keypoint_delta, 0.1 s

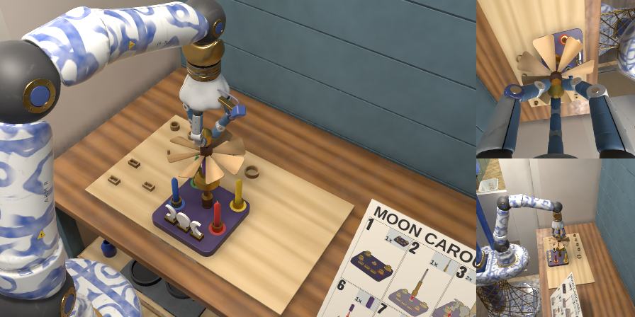R -44 665 708, 0 100 2, -97 1 -23, 21, tips 0 -18 146, 16 9 146, -17 10 146. Camera 921, 2 72 69, 100 -3 0

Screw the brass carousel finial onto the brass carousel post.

R499507500488501497517501504t500511495i488493494m513491493
